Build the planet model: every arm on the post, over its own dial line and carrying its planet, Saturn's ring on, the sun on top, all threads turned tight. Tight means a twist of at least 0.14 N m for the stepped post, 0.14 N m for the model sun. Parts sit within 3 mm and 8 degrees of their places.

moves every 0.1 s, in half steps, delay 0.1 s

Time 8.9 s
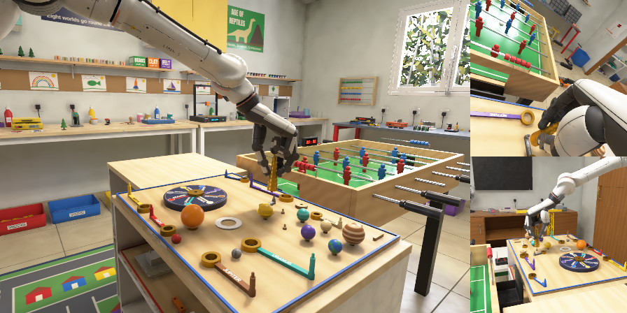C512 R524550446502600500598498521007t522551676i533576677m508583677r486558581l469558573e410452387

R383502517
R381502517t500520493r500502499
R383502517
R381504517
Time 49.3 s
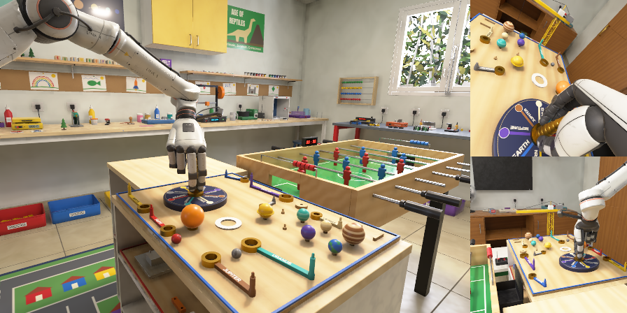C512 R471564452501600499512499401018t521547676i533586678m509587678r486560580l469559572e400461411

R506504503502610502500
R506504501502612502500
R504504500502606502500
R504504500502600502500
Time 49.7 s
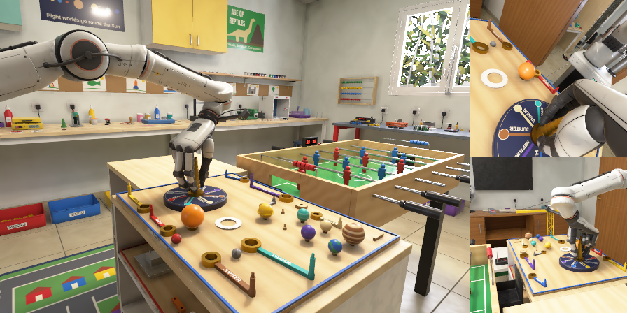C512 R472564452501600499435500424018t521547676i533586678m509586678r485560580l469559572e414481414

R504502500502590502500
R504502500502578502500
R504502500504564500500
R502502500504554500500
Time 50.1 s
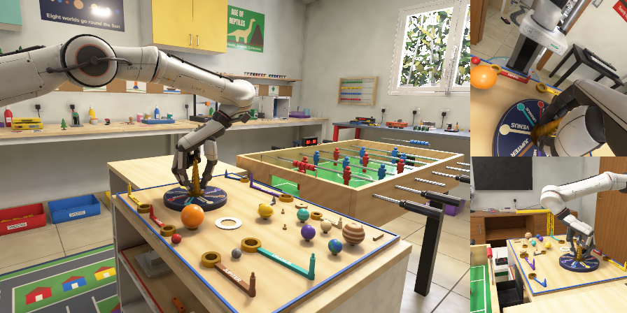C512 R472564452500600498402500478018t521547676i533586678m509587678r485560580l469559572e422484407

R502502502502534500500
hold
hold
R502502502502492500500t502519494i499492498m499489496r500501499
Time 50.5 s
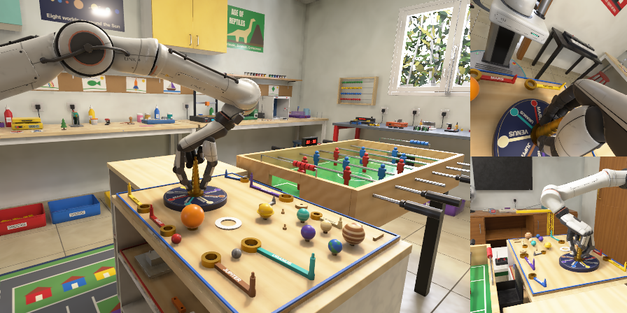C512 R472564451500600499400500498018t521547676i533586678m509587678r485560580l469559572e422479402

R502502502502484500500t501507498i500497499m500496498
R502502502500468500500t500499500i500501500m500501500r500499500
R502502502498452500500t499499500r500499500
R504504504498438498500t499499500i499502500m500502500
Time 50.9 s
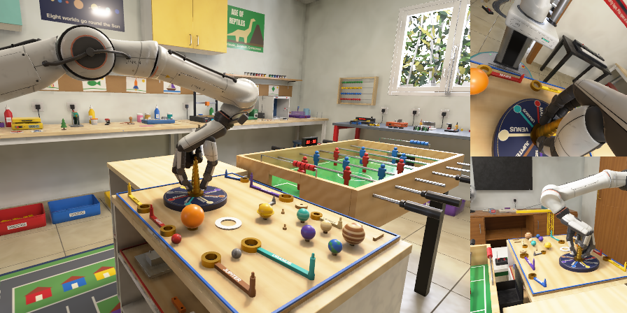C512 R472564451500600501402500480021t521545677i534587678m509588679r486560580l469559572e422481404

R502506504498426498500t500498500i500502500m500502500
R502504504498412500500t500495500i500505500m500505500r500500501l500499501
R501504506496398500500t500495500i500506500m500506499r500500505l501498505
R499504508496390498500i500504500m500503499r500499505l500498504
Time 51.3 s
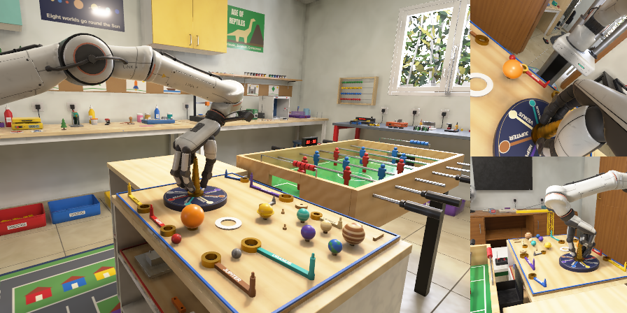C512 R472564451500600502430501428028t521542677i534591678m509592679r486559580l469559573e418483411

R497502506496390498500i500501500r500498509l501498508
R497500506496392498500l500499505
R497500506498398498500r500499506l500500504
R497500506498400498500l501500502
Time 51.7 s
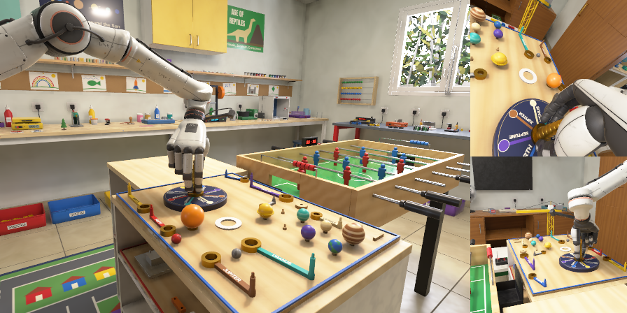C512 R472564452499600500505501400033t521540677i533594678m509594678r486557590l469556581e405468413

R498500504498402496500r500500503l501500502
R498502504500404496500l501500502
R496502504500404498500l500499502
R496500504500406498500
